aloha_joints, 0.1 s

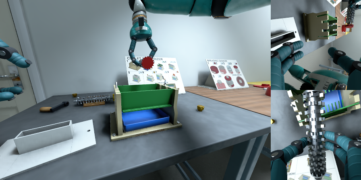R joints 100 87 -71 93 112 -107 -14, 426 -376 213, -17 3 -98, 69 72 -10, 30, tips 0 -23 145, 12 24 147, -12 24 146. L joints 62 27 -18 93 -82 90 -59, 446 -28 172, -24 -83 -51, -37 -41 83, 49, tips 0 33 146, 12 -32 147, -12 -33 147. Torso joints 468. Base. Head -46 14. Camera 173 -67 188, 68 -70 -24, -72 -70 0
[1.088, 0.469, -0.307, 1.627, -1.428, 1.568, -1.034, 0.39, 0.000, 0.033, 0.146, 0.012, -0.032, 0.147, -0.012, -0.033, 0.147, 1.742, 1.514, -1.241, 1.621, 1.955, -1.866, -0.240, 0.23, 0.000, -0.023, 0.145, 0.012, 0.024, 0.147, -0.012, 0.024, 0.146, 0.468, 0.000, 0.000, 0.000, -0.798, 0.244]

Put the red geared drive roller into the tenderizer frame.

[1.089, 0.335, -0.339, 1.487, -1.378, 1.536, -1.070, 0.39, 0.000, 0.033, 0.146, 0.012, -0.032, 0.147, -0.012, -0.033, 0.147, 1.745, 1.549, -1.238, 1.705, 2.013, -1.833, 0.076, 0.12, 0.000, 0.012, 0.127, 0.012, -0.008, 0.132, -0.012, -0.008, 0.131, 0.468, 0.000, 0.000, 0.000, -0.798, 0.244]
